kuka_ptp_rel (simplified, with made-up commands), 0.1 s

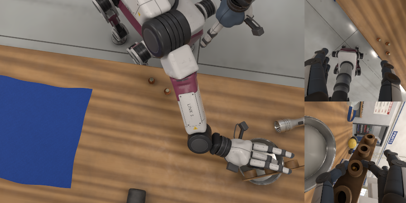R joints 91 4 -13 39 -50 53 36, 851 -209 966, 83 54 -15, 3 23 97, 25, tips 0 -23 144, 23 77 145, 0 20 145, -23 77 145. L joints 117 0 74 88 116 76 -9, 452 -90 1065, 0 0 -100, 0 -100 0, 126, tips 0 76 145, 23 -74 147, 0 -74 147, -23 -74 147. Torso joints 241. Camera 652 -510 1918, -17 14 -98, 60 80 1

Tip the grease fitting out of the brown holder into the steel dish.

R: PTP_REL {A1 -0.71, A2 -0.13, A3 -0.57, A4 -0.74, A5 1.63, A6 1.12, A7 -7.29}
R: GRIP(10.0)
